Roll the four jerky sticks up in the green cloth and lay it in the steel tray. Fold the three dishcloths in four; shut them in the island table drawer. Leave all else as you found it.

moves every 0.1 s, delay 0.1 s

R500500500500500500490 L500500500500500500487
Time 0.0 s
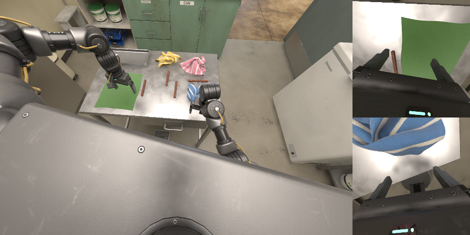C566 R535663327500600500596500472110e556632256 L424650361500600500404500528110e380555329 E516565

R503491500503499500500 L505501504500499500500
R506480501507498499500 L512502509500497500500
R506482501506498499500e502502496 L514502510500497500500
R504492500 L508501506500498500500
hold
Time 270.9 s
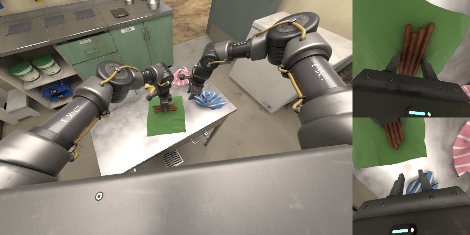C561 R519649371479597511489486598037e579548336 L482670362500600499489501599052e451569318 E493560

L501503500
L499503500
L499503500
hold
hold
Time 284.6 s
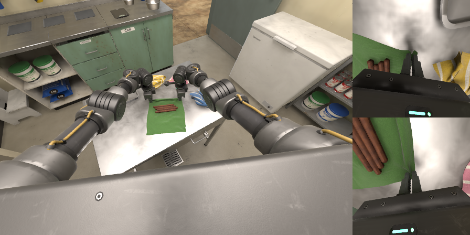C561 R506672383500600501488499599006e540592324 L455672379500600501489499599005e437591312 E493560

L500504497
R501504499499500499495
hold
hold
hold
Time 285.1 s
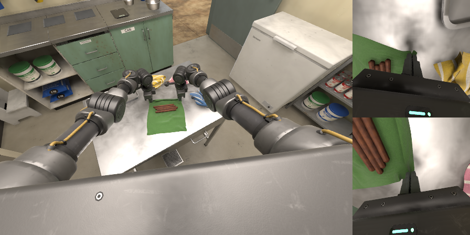C561 R506672383501600500488500599002e540591324 L455672379500600501489499599002e437592312 E493560

hold
hold
hold
R501503499
L499504498
R501504500
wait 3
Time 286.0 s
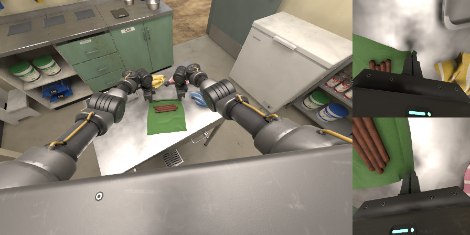C561 R506672382500600500488500599002e540591324 L455672379500600501489499599002e437593311 E493560

hold
R501499500502501501500 L500500498502499500500
R501494499505501501500 L500495496504499500500
R501489498507500501500 L500490494505500500500
R501488496507500501500 L500488492506500501500
R502489494506500501500 L501489491506500501500e494520486
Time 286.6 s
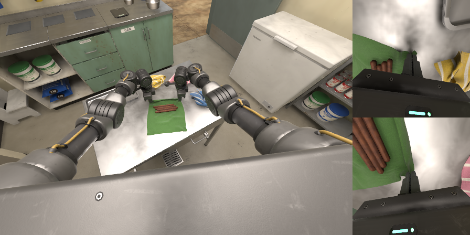C561 R506669381499600507488493599002e545599320 L456670376500600506488494599002e434601305 E493560

R501490493506500501500 L500491491506500501500e496519486
R501492493507500501500 L500492491507500501500e498520484
R501492492507501501500 L501492490507499501500
R502492489508501500500 L502492488508500501500
R502492487508500500500e501525477 L502492486508500501500
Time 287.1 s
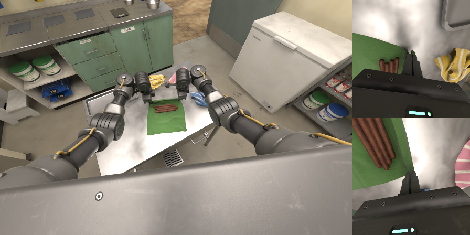C561 R507665378497598519489480597002e548610312 L456665372498598519488481597002e433612297 E493560

R503495485508500501500e500528473 L501494486508500501500e506526473
R503496485508500501500e502527472 L501496486508500501500e505526472
R503499487508500500500e507523475 L501499487508500501500e498522473
R502502488508500500500e513519478 L501501487508500501500e490518476
R502505487507500501500e520517481 L501505487507500501500
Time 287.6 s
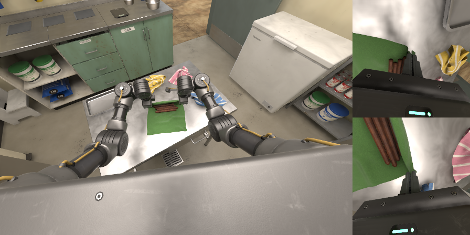C561 R508662371496594533489467594002e551622300 L457662365496594533489467594002e433624284 E493560

R502506487507500501500e526514485 L501507487507500501500
R502507489508500501500e531508492 L501507489507499501500
R501508489507500501500e533505496 L501508489507500501500
R501509490506500501500 L501509489506500501500
R501509490504500501500 L501508490505500500500
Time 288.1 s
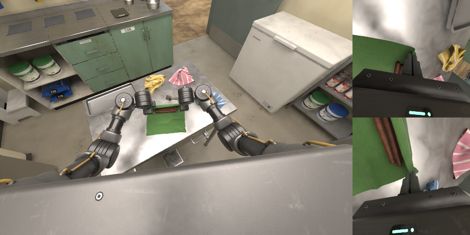C561 R508666365495589545490455589002e565626295 L458666359494590544489456589002e420627277 E493560

R502509491504500501500 L501509491504500500500
R501509492503500500500 L500509493503500500500
R501506495502500500500 L500506496
L500502498501500500500
hold
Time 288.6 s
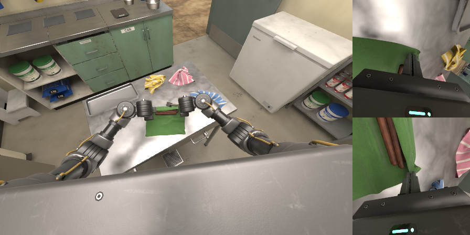C561 R509669361494587550490450586002e573626295 L458669355494587549489451586002e412626275 E493560

hold
hold
R501500500500500500510 L500500500500501500510
R501499500500500500512 L500500500500501500512
R501498500 L499498500
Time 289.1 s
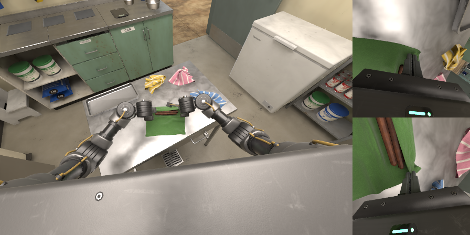C561 R509669361494587549490450586006e573626295 L458669355494587549490451586014e412626275 E493560

R500497500500500500510 L500497499
R500495498 L500495498
R500493497 L501493497500500501503
R500490495 L501490495
R501488493 L501488493500500500500
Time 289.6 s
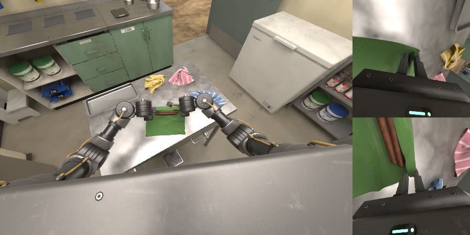C561 R509666360494587549490450586016e570628292 L458666354494587549490450586017e415628273 E493560

R501487491 L501486491
R501486490501500500507 L500487490500500500506
R500487489500498502500 L501487489500502498500
R500487488499497504512 L501487489500503495505
R501488487498497506500 L499487486500503494500
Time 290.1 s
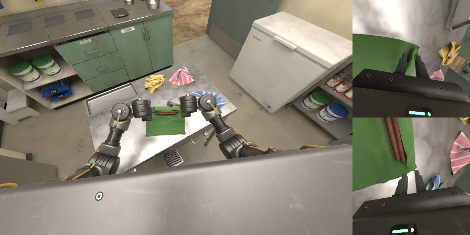C561 R509660355490587549490450586028e559634281 L459660349499587549490451587028e429635264 E493560

R501489486498497506500e457510462 L497488485500503494500
R501493489e471506473 L497493489e532506479
Le502505485
L499500500e485505489
Le485503491
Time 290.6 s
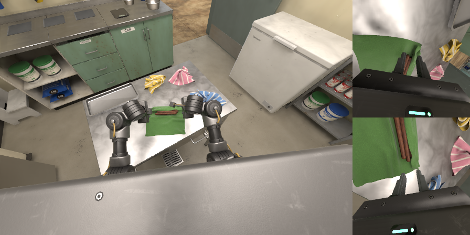C561 R509656351484587547490451587028e547637270 L458656345505587549490452587028e441638255 E493560

R500500501 Le486503492
Le487502493
Le487502494
Le488501495
Le488501496
